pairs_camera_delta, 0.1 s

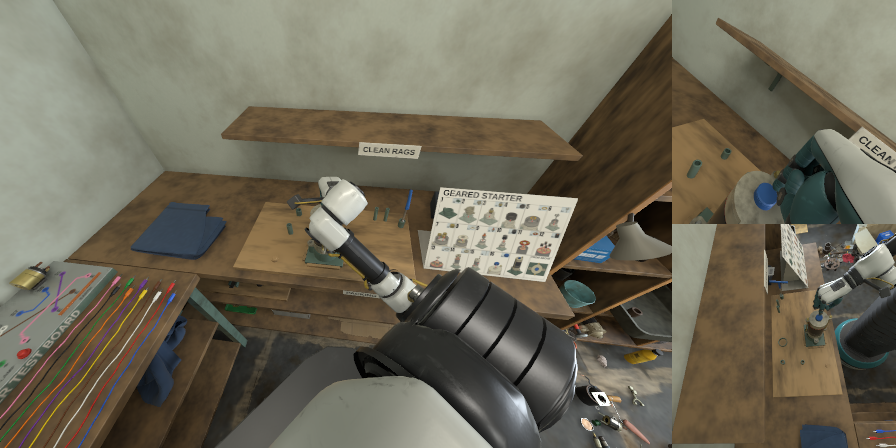R -34 -60 669, -13 41 90, -12 -91 40, 0, tips 21 44 80, 18 48 125, 6 44 74, -10 40 66, -23 38 60. Base. Head -43 47. Camera 728, 0 -68 -73

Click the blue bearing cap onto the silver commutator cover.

position x=-1 y=+0 z=+0 rotation rx=+0.1 ry=+0.0 rz=+0.0 thumb thumb_x=+0 thumb_y=+0 thumb_z=+1 index index_x=+0 index_y=-1 index_z=-1 middle middle_x=+0 middle_y=+0 middle_z=+0 ring ring_x=+0 ring_y=+0 ring_z=+1 little little_x=+0 little_y=+0 little_z=+0 | base forward=+0 left=+0 turn_left=+0.0
